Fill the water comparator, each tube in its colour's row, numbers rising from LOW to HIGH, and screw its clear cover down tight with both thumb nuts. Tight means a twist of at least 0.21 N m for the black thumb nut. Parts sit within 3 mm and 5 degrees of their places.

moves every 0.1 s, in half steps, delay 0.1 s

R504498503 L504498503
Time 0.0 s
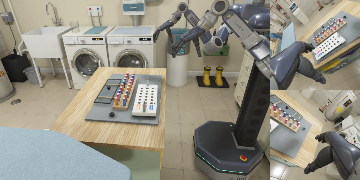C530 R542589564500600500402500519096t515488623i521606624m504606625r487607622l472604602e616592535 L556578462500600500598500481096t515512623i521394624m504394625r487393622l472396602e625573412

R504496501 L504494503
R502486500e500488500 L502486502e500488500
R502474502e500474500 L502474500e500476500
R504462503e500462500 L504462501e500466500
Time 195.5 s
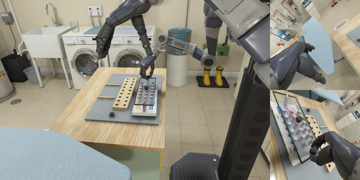C530 R512629511500600499412499453019t514529624i524563625m506564626r490542556l478542551e603604509 L490538366500600500599500485096t515512623i521394624m504394625r487393622l472396602e560533318

R500498503501524502500e475508399
R501498502501526502500e453500360
R501498502500526500500
R506502498502524499500m499492497r500501500
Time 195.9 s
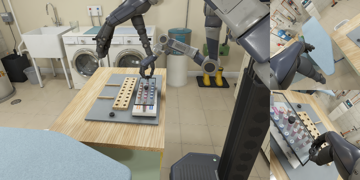C530 R511629511499600500404499471019t517528625i524563625m507561625r489542556l478542551e597605487 L490538366500600500599500485096t515512623i521394624m504394625r487393622l472396602e560533318

R503500500502540499500e496484429
R503500500499574498500e507470404
R504502499500596500500
R504502499502600499500
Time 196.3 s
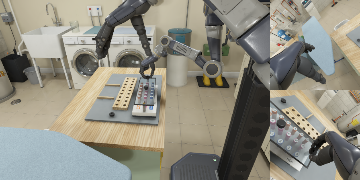C530 R511629511500600499400500507019t516528625i524563625m506562625r490543556l478542551e595600467 L489538366500600500599500485096t515512623i521394624m504394625r487393622l472396602e560533318

R504504499500598497500
R503504500500594497500
R503504500502590499500
R503502500502562499500
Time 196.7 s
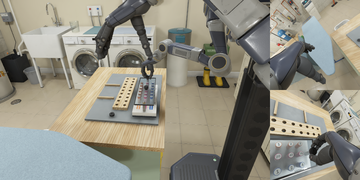C530 R512629511500600499432500573019t515529624i524563625m506562625r490543556l478542551e588583442 L489539366500600500599500485096t515512623i521394624m504394625r487393622l472396602e560533318

R503500500500524500500
R503502500500504500500
hold
hold
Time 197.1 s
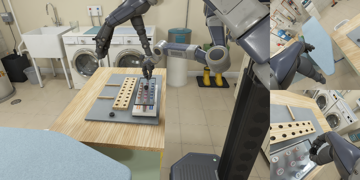C530 R512629511500600500455500589019t515529624i524563625m506562625r490543556l478542551e583575436 L489539366500600500599500485096t515512623i521394624m504394625r487393622l472396602e560533318

Rt501520494m500492497
R501502502500498500500t500509498i499495499m500496499e505510506
R501500502500496500500t500499500i500501500m500501500e513520513
R503500500500488500500t500499500i500502500m500502500e518524516
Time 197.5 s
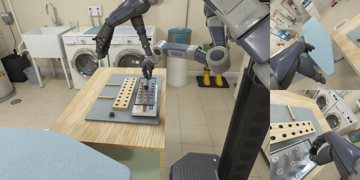C530 R512629511500600501454499589020t515528625i524563625m506562625r490543556l478542551e583576436 L489539366500600500599500485096t515512623i521394624m504394625r487393622l472396602e560533318

R504502502497456500500t500498500i500503500m500503500
R504500502497422500500t500497500i500504500m500504500e549570563
R501496502500406500500t500492500i500508500m500509500r500499502l500499501
R500494500500400500500t500494500r500500504l501498505
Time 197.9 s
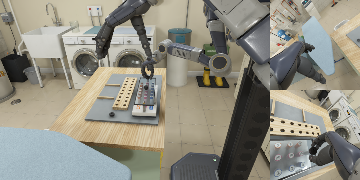C530 R512629511501600500422500563028t515525625i524568625m506567625r490543556l478542551e591586444 L489539366500600500599500485096t515512623i521394624m504394625r487393622l472396602e560533318

R500494500498398501500t500497500i499503500m501505500r500499504l500499504
R498496501498398501500m501501500r501497504l501498504e515558648
R500498503498404501500r500498504l501498503
R504500502497410500500r500499505l501499503
